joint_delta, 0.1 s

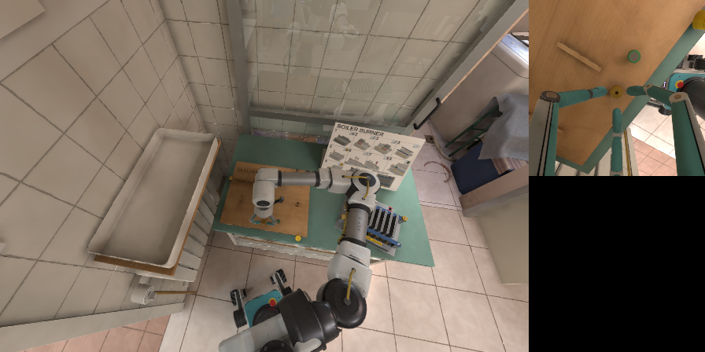R joints 93 50 -89 117 -94 89 95, 441 -137 50, 0 0 -100, -88 47 0, 37, tips 0 -25 199, 21 12 200, -21 12 200. Torso joints 244. Base. Camera 160 -32 991, 47 -18 -86, -36 -93 0

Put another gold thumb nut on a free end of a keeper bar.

R493500488501484486502501t500499500i500500500m500500500 B500500500
